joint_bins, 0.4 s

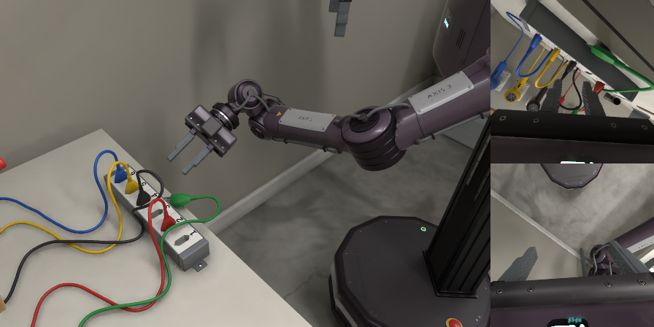R joints 156 16 -120 114 -55 54 -172, 374 -32 320, 0 0 -100, 0 100 0, 110. L joints 58 10 -88 56 67 -87 76, 695 190 92, 63 68 -37, -76 43 -49, 31. Torso joints 690. Camera 519 859 703, 4 -74 -67, -100 -5 0

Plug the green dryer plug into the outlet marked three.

128 128 128 128 128 128 128 255 129 125 115 127 145 118 181 71 127
